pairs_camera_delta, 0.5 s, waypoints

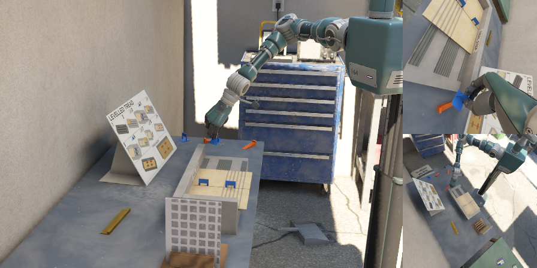R 52 2 2029, -22 69 69, -56 50 -67, 0, tips 15 40 124, 24 53 125, 6 53 125, -10 41 57, -22 41 51. Base. Camera 809, 1 -95 -32

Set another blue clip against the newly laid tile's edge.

position x=-1 y=+32 z=-75 rotation rx=-10.4 ry=-17.6 rz=-3.4 thumb thumb_x=+1 thumb_y=+12 thumb_z=-5 index index_x=-1 index_y=-6 index_z=-2 middle middle_x=+0 middle_y=-5 middle_z=-2 ring ring_x=+0 ring_y=+1 ring_z=-1 little little_x=+0 little_y=+0 little_z=+0 | base forward=+0 left=+0 turn_left=+0.0
